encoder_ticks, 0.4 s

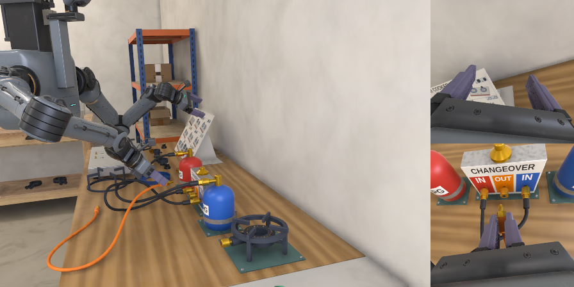R joints 77 43 -109 124 -22 -47 -76, 460 -49 939, 59 40 -70, 55 -83 0, 15. L joints 8 41 9 127 -38 -86 -142, 529 464 1143, 72 54 -43, 22 -77 -60, 94. Torso joints 458. Base. Camera 806 -1256 1344, -12 97 -21, 99 11 -3
2922,2539,803,3456,1799,1508,1188,15,2138,2515,2155,3499,1617,1073,428,94,458,0,0,2048

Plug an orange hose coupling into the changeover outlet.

2859,2433,800,3334,1818,1434,1249,0,2138,2515,2155,3499,1617,1073,429,94,458,0,0,2048
